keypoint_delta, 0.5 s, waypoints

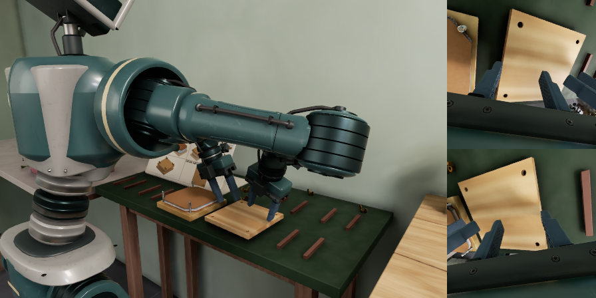R 94 371 799, -14 93 35, 69 34 -64, 58. L 6 373 884, 35 93 -12, 69 -34 -64, 58. Base. Camera 434, 0 25 97, 100 2 0

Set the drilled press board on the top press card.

R500526501501500500501500500 L501525499499501501500499502 B500500500
